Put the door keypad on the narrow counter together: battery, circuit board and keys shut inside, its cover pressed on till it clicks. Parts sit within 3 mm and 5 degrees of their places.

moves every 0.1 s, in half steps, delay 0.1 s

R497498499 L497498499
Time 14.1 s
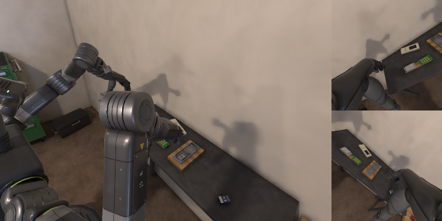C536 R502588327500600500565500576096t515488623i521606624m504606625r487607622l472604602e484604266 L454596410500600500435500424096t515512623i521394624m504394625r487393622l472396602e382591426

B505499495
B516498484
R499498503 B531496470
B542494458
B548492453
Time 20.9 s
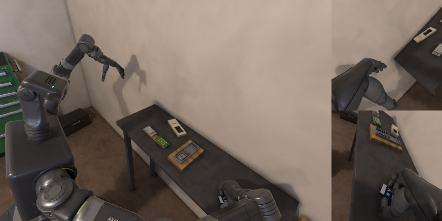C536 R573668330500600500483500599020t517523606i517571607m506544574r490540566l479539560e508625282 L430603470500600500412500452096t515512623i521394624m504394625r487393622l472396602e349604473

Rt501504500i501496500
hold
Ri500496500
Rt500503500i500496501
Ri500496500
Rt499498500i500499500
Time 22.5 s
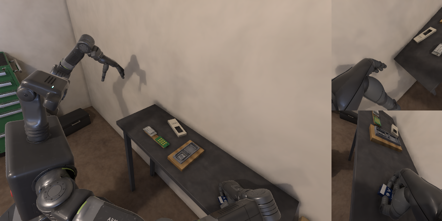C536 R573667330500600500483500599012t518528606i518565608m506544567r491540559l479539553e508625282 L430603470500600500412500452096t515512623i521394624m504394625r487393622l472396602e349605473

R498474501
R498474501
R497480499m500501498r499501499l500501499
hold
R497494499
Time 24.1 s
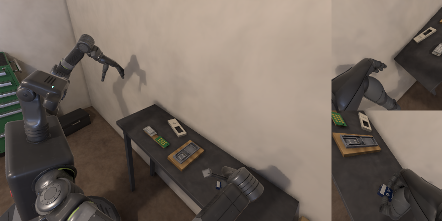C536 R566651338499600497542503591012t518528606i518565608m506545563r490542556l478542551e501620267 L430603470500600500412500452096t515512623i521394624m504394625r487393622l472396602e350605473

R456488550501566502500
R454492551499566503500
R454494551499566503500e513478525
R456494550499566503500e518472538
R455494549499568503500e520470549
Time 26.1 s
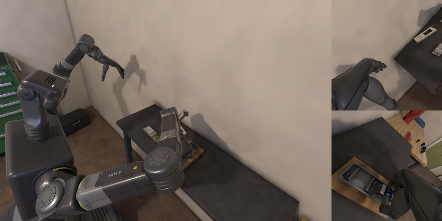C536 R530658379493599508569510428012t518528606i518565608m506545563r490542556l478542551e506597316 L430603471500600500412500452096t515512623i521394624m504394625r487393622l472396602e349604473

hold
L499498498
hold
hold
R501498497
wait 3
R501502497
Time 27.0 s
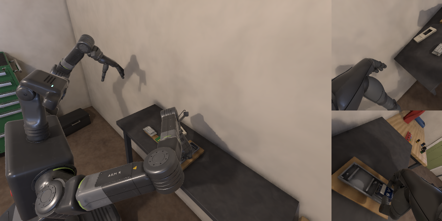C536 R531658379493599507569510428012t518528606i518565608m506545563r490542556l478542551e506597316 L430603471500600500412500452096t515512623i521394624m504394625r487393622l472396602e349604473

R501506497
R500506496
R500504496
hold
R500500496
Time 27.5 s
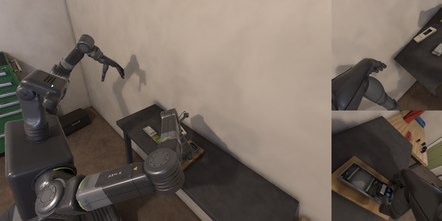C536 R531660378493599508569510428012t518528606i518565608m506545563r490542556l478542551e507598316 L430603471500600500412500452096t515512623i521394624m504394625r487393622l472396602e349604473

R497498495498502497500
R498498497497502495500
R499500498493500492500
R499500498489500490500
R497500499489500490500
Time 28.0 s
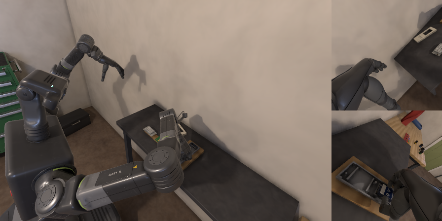C536 R531660378498600503569503428012t518528607i518565608m506545563r490542556l478542551e506597318 L430603471500600500412500452096t515512623i521394624m504394625r487393622l472396602e349604473

R499500498493500492500
hold
R498498497499500498500
hold
hold
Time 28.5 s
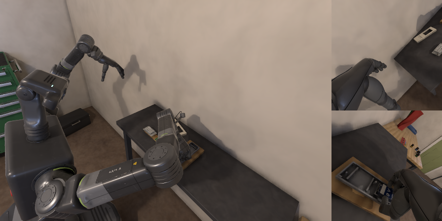C536 R531661378502600499569498427012t518528607i518565608m506545563r490542556l478542551e506597320 L430603471500600500412500452096t515512623i521394624m504394625r487393622l472396602e349604473

R501502497
R501504497t500504499i501495498r500501500
Rt500501499i500498499
Rt500499500i500501500r500499500
Rt500498500r500499500
Rt500498500i500502500
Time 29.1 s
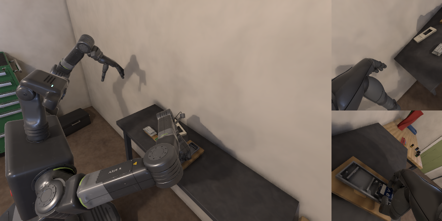C536 R531661378502600499569498427013t518527607i517566608m506545563r490542556l478542550e506598320 L430603471500600500412500452096t515512623i521394624m504394625r487393622l472396602e349604473

Rt500497500i500503500
Rt499496500i499504500
hold
Rt500499500m500499505r500500503l501498502
Rt500501500m500500506r500499503l501498505
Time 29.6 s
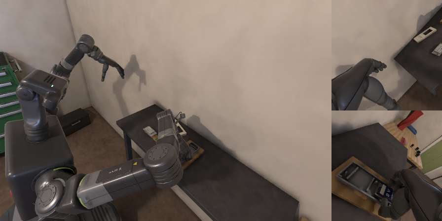C536 R531661378502600499569498427020t517522607i517570608m506545563r490542556l478542551e506598320 L430603471500600500412500452096t515512623i521394624m504394625r487393622l472396602e349604473

Rm500500506r500499507l500499504
Rm500500506l500499506
Rm500499505
Rm500499504r500500502l501499504
Rr500500502
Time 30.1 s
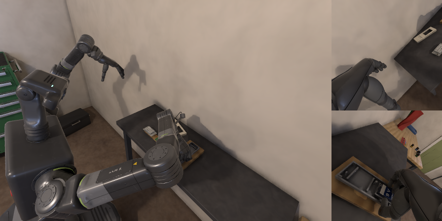C536 R531661378502600499569498427019t517523607i517570608m506544573r490541564l479539558e506598320 L430603471500600500412500452096t515512623i521394624m504394625r487393622l472396602e349604473

Rt500498500i500503500m500500501l500500501
R497488499500494500500t498492500i499508499r500500501
R496476500500484500500
R491462505500468500500t499495500
R487454513500454500500e490472476
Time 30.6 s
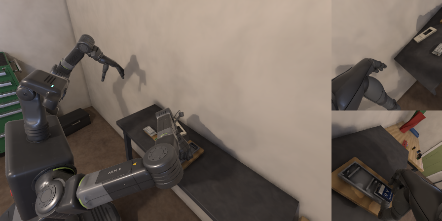C536 R530657379502600499577498436030t515516607i516578607m506543574r490540566l478539560e505596318 L430603471500600500412500452096t515512623i521394624m504394625r487393622l472396602e349604473

R476456526500444500500
R466468537501440502500
R462478544501438502500
R460488546500438500500
R458492547500438500500e499498498
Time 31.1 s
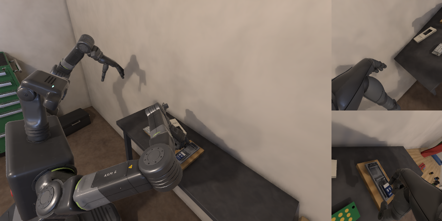C536 R522650389502600500599498484030t516516607i516578607m506543574r490540566l478539560e504592314 L430603471500600500412500452096t515512623i521394624m504394625r487393622l472396602e349605473

R458498547501438502500e499498498
R458500547501438502500
R460506546501440502500
R462514544501438502500
R466522540501440502500
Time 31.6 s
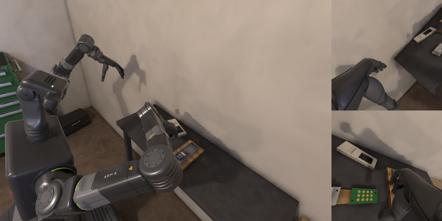C536 R511652401500600500592500538030t516516607i516578607m506543574r490540566l479539560e505594314 L430603471500600500412500452096t515512623i521394624m504394625r487393622l472396602e349605473

R473534528500446500500e510522494
R481540519500452500500
R491534508501468502500
R496524500501484502500
R499512498502494499500
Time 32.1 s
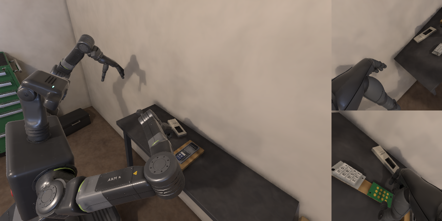C536 R507660406500600499573500568030t516516607i516578607m506543574r490540566l479539560e507599313 L430603471500600500412500452096t515512623i521394624m504394625r487393622l472396602e349605473

hold
hold
hold
R501504497
R501510497
R501518497
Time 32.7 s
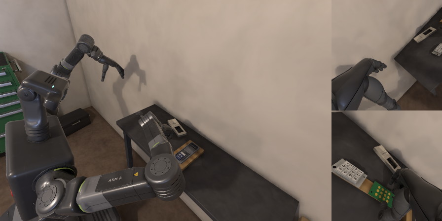C536 R507662406501600500573500569030t516516607i516578607m506543574r490540566l479539560e508600313 L430603471500600500412500452096t515512623i521394624m504394625r487393622l472396602e349605473

R501524497501500502500
R501522497
R501516497
hold
R499500498
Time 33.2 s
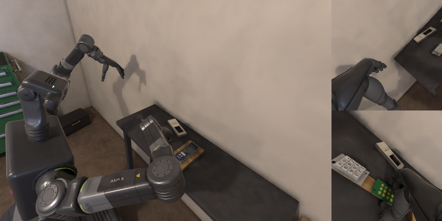C536 R507667406500600500573500569030t516516607i516578607m506543574r490540566l479539560e509603313 L430603471500600500412500452096t515512623i521394624m504394625r487393622l472396602e349605473

hold
Rt501503499i500498500
Rt500503500i500497500m500500499r500500499l500500499
Rt500502500i500498500m500501500r500500501l501500500
Rt500501500m500501500
Rt500502500i500498500m500500498r500500499l500500499
Rt501500500i500499500m500499500r499500500l499500500
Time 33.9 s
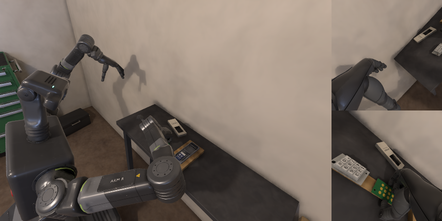C536 R507667406500600500573500569025t516519607i516575607m506543573r490540565l478539559e509603313 L430603471500600500412500452096t515512623i521394624m504394625r487393622l472396602e349605473

Rt500502500i500498500m500499499r500500498l500500499
Rt501500500i500499500m500500501r500500501l500500501
Rt500501500i500498500r501500500l501500500
R499496498t500501499i500498499m500500498r500500498l500501498
Rm500500497l501500497
R499494498t500502500i500498500m500500497r499500497
R501494497i500498500m500500497r500501498l500501498
R501492497r500501498
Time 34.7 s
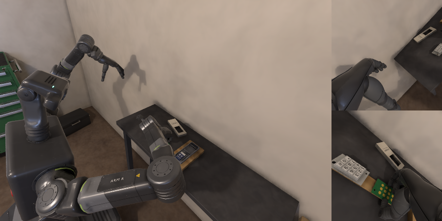C536 R507666406500600500573500569023t516521606i517573607m506544571r490540562l479539557e509603313 L430603471500600500412500452096t515512623i521394624m504394625r487393622l472396602e349605473

R499492498t500503499i500497499
R499490498m500500499
R499486498
R501480497
R499478498e496488500
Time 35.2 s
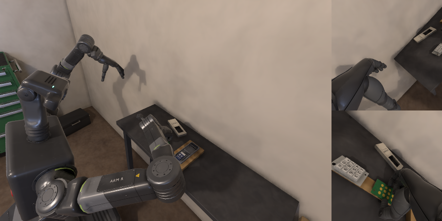C536 R507664406500600500573500569022t516521606i517573607m506544568r490541561l478540555e508602312 L430603471500600500412500452096t515512623i521394624m504394625r487393622l472396602e349605473

R499484498e496486500
R499490498
hold
hold
hold
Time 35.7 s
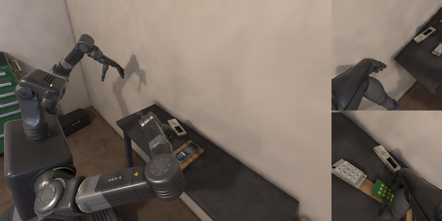C536 R507661406500600500573500569022t516521606i517573607m506544568r490541561l478540555e508600312 L430603471500600500412500452096t515512623i521394624m504394625r487393622l472396602e349604473

hold
R500484496500510500500
R501470495500522500500
R512456493502538499500
R522450489503552501500
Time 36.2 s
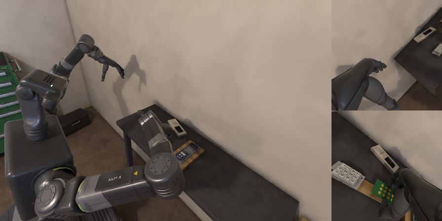C536 R508658406500600500579500561022t516521606i517573607m506544568r490541561l478540555e506597314 L430603471500600500412500452096t515512623i521394624m504394625r487393622l472396602e349604473

R539454483503560501500e485470521
R552466478501564502500
R561480473500564500500
R564486470502564499500
R566492469502564499500
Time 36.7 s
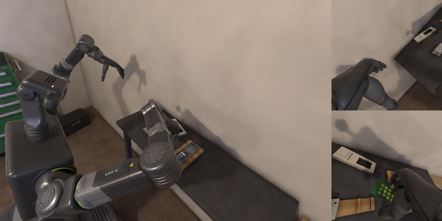C536 R520649401500600502599500511022t516521606i517573607m506544568r490541561l478540555e504593319 L430603471500600500412500452096t515512623i521394624m504394625r487393622l472396602e349605473

R564496470502562499500e495500531
R565502472502564499500e495502531
R565506472502562499500e499510536
R561516473501562497500e499516540
R553526475501560497500
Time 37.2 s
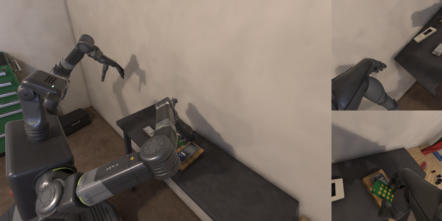C536 R537650394502600504589500455022t516521606i517573607m506544568r490541561l478540555e503594326 L430603471500600500412500452096t515512623i521394624m504394625r487393622l472396602e349604473

R536534483501550497500
R523534488502540499500
R509528492500522500500
R502518496500510500500
R501506497
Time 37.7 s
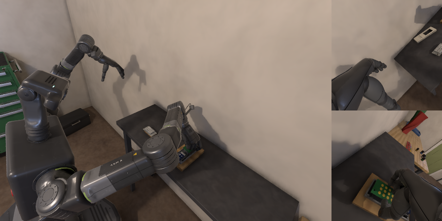C536 R544658392504600503569500427022t516521606i517573607m506544568r490541561l478540555e504600333 L430603471500600500412500452096t515512623i521394624m504394625r487393622l472396602e349605473

hold
hold
R498502497498498501500
hold
R498502497
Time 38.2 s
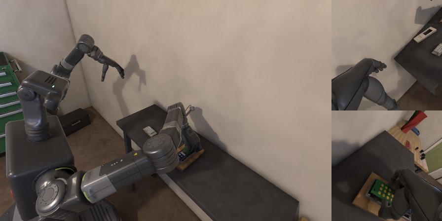C536 R544659391504600502569499427022t516521606i517573607m506544568r490541561l478540555e504601333 L430603471500600500412500452096t515512623i521394624m504394625r487393622l472396602e349605473

R499502498
hold
R499502498
R499502498
R501502497
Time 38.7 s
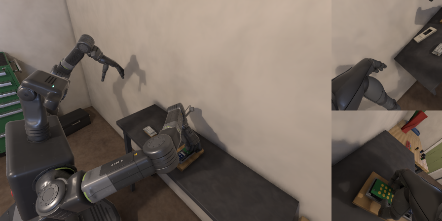C536 R544660392504600502569499427022t516521606i517573607m506544568r490541561l478540555e504601333 L430603471500600500412500452096t515512623i521394624m504394625r487393622l472396602e349605473

R501500497
hold
hold
R498502497t500503499i500496499
R498504497r500500499l500500499
Rt500501500i500499500l500500499
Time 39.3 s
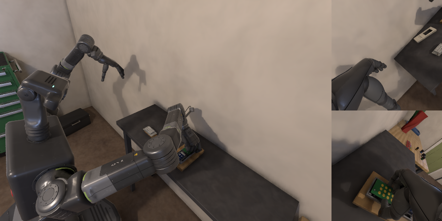C536 R544661391504600502569499427022t516521606i517573607m506544568r490541561l478540555e504602333 L430603471500600500412500452096t515512623i521394624m504394625r487393622l472396602e349605473

Rt500499500i500501500r500500501l500500501
Rt500498500i500502500r500500501l500500501
Rt499497500i500503500
R501498497t499497500i499503500m500500502r500500501l500500501
Rt500498500m500500504r500500502l500500502
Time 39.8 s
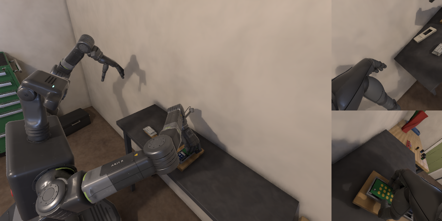C536 R544661391504600502569499427026t516518606i516575608m506544568r490541561l478540556e504602333 L430603471500600500412500452096t515512623i521394624m504394625r487393622l472396602e349605473

Ri500501500m500500505r500499503
Rr500499503
R499498498m500500502r500500502l501500501
Rr500500502l501499502
hold
hold
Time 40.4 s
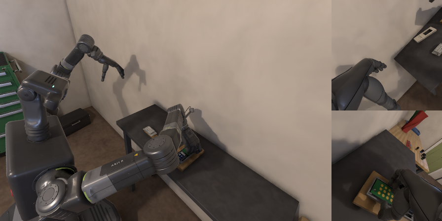C536 R544661391504600502569499427028t516517606i516576608m506543574r490540566l479540559e504602333 L430603471500600500412500452096t515512623i521394624m504394625r487393622l472396602e349605473

R499488498
R499474498
R499458498
R498452497
R498456497
R501466497e493486504
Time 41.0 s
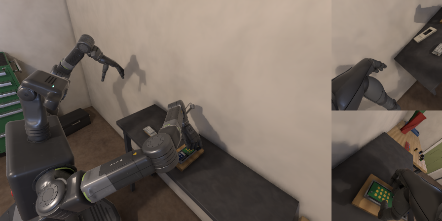C536 R544653391504600502569499427028t516517606i516576608m506543574r490540566l479539559e503598333 L430603471500600500412500452096t515512623i521394624m504394625r487393622l472396602e349605473

R501484497e494490506
hold
hold
R499496498
hold
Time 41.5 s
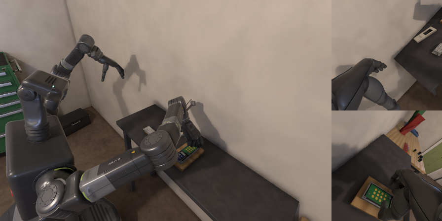C536 R544651391504600502569499427028t516517606i516576608m506543574r490540566l479539559e502597333 L430603471500600500412500452096t515512623i521394624m504394625r487393622l472396602e349605474

Rt501498504i500504506m500500505
Rt503491512i501513514m499502521
Rt500482517i502522516m499522542
Rt496477512i504523509m500555544
Rt498481504i506511503m501553527
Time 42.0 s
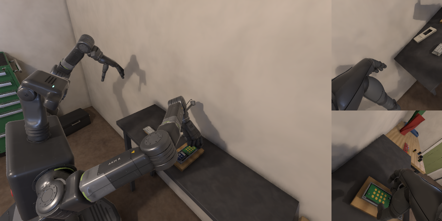C536 R544650391504600502569499427057t518503622i517597624m505554609r490540566l479539559e502597333 L430603471500600500412500452096t515512623i521394624m504394625r487393622l472396602e349605473

Ri505505500m501539508
Rt500495499m501517500
hold
hold
hold
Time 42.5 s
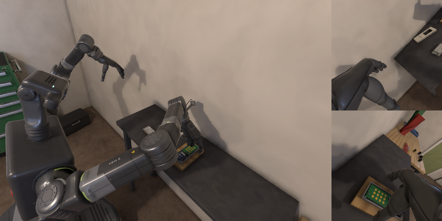C536 R544650391504600502569499427096t515488623i523604625m506606626r490540566l479539559e502597333 L430603471500600500412500452096t515512623i521394624m504394625r487393622l472396602e349605473

R491488501500494500500t500508502i501497501m500497500
R482480509498484501500t500513502i501492501m500491500
R460474522498468501500t500515501i500489500m500488500
R439476535500452500500t500511500i500493499m500489500
R426480543500442500500t500509499i500497498m500488500
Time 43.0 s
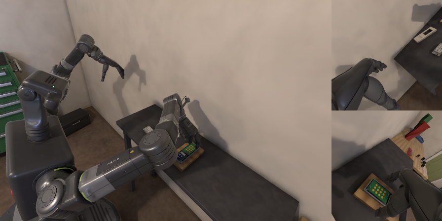C536 R537646396503600502583499444074t515504625i523592626m506594625r490540566l479539559e502593331 L430603471500600500412500452096t515512623i521394624m504394625r487393622l472396602e349605473

R421490548499438503500t500510500i500494499m500488500e491480494
R419494552499436503500t500506500i500489500m500488500
R418498550498438501500t500504500i500488500m500495500
R418498550498438501500t500503500i500496500m500495500
R415500549498436501500i500496500e496498509
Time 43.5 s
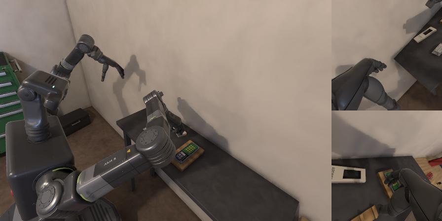C536 R516645409501600501600499496052t515513625i523580626m506580626r490540566l479539559e500590331 L430603471500600500412500452096t515512623i521394624m504394625r487393622l472396602e349605474

R416502551500436500500t500499500i500499500m500499500e495496510
R418504550500438500500t500506499i500495499m500496499r500500499l500500499e496502516
R421510548499438503500t500501500i500499500m500500499r499500500l500499500e499508517
R425518546499440503500t500506500i500497500m500497500r500500499
R439530535500448500500t500499500i500501500m500502500r500500501l500500501
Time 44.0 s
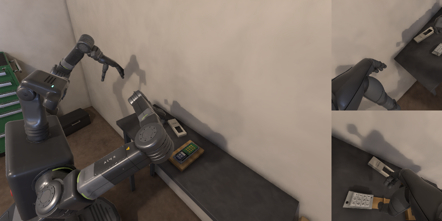C536 R495648423500600500586500550045t515517624i523577625m506577625r490540566l479539559e499591335 L430603471500600500412500452096t515512623i521394624m504394625r487393622l472396602e349605473

R456536524500456500500r500501500
R477532512500472500500m500502500r500500501
R490522503501486502500r500500499
R496512498r500499500
hold
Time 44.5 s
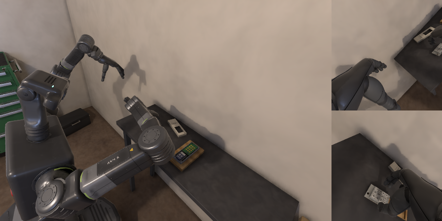C536 R488655426500600500573500569047t515516624i523578625m506578625r490540566l478539560e501596336 L430603471500600500412500452096t515512623i521394624m504394625r487393622l472396602e349604473

hold
Rr500501500
Rt500503500i500498500m500498500
R501504497i500499500m500499500
R501510497t500508499i500497500m500497499r500500498l501500498
R499520498t500501500i500500501m500499500r500499500l501500500
R499524498502500499500t500504500i500498500m500498500r500500499l500500499
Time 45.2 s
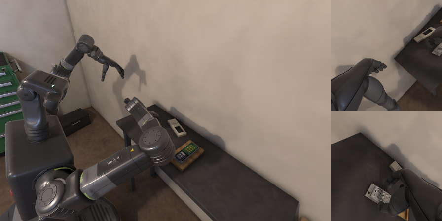C536 R489657426500600500573500568040t515521624i523576625m506576624r490540565l479539559e501597336 L430603471500600500412500452096t515512623i521394624m504394625r487393622l472396602e349605473

R499522498t500497501i500499500m500500501r500500501l500500501e502508503
R501514497i500499500e499502505
R501506497
hold
hold
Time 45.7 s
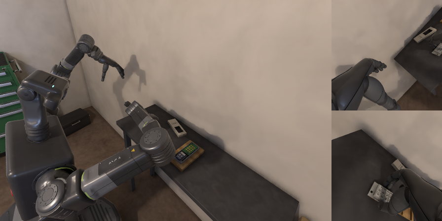C536 R489661427500600500573500568042t515519625i523575626m506576625r490540566l479539560e502598337 L430603471500600500412500452096t515512623i521394624m504394625r487393622l472396602e349604473

Rt500504500i500497500m500497500
Rt500506500i500494500m500495500
Rm500495500
Rt500505500i500494500m500495500
Rt500500499i500499500m500495500
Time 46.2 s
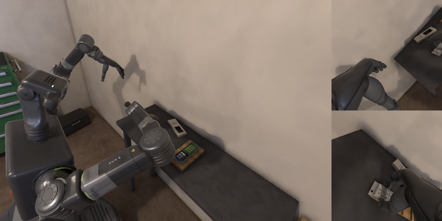C536 R489661427500600500573500568033t515523625i524571626m506571626r490540566l479539560e502598337 L430603471500600500412500452096t515512623i521394624m504394625r487393622l472396602e349604473

Rt500504499i500498499m500499499
Rt501509498i500496499m500498499r500500498l500500498
Rt501514497i499494498m500497498r500500497
Rm500495498r500500497l501500497
Rr500500497
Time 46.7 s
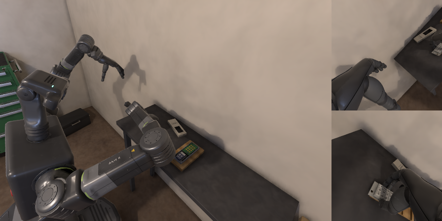C536 R489661427500600500573500568031t515524624i524570625m506570625r490540564l479539558e502598337 L430603471500600500412500452096t515512623i521394624m504394625r487393622l472396602e349604473

Rr500500497l501501497
R498494497r500500497
R499490498r500500497l500500498
R501484497r500500497l500500498
R501478497
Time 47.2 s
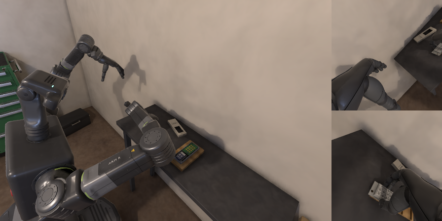C536 R489660427500600500573500568031t515524624i523570625m507570625r490540560l479540554e501597337 L430603471500600500412500452096t515512623i521394624m504394625r487393622l472396602e349604473

R501474497r500501498l500501498
R499476498
R498484497
Rr499501499l500501499
hold
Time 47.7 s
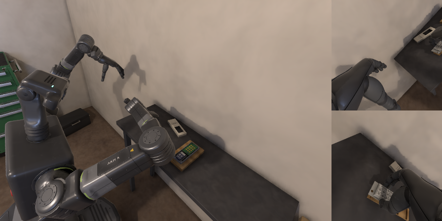C536 R488656426500600500573500568031t515524624i523570625m507570625r491541557l479541552e501596336 L430603471500600500412500452096t515512623i521394624m504394625r487393622l472396602e349604473

R501498497
Rr500501499
hold
R502490496500496500500
R506476494500486500500
R521460485500470500500
R542450470500454500500
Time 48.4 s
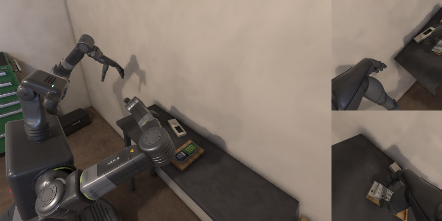C536 R489653426500600500568500573031t515524624i523570625m507570625r490542556l478542551e502596332 L430603471500600500412500452096t515512623i521394624m504394625r487393622l472396602e349604473

R566452455500442500500e528516408
R582468446502436499500
R588482441501434497500
R594490438501432497500
R592494439500432500500
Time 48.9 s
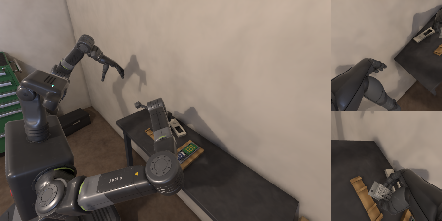C536 R508645414501600500521500598031t515524624i523570625m507570625r490542556l478542551e509605310 L430603471500600500412500452096t515512623i521394624m504394625r487393622l472396602e349605473

R592498439500432500500
R592502439501432497500
R592504439501432497500e506528522
R587512442501434497500e503520540
R578518448501438497500e501516556
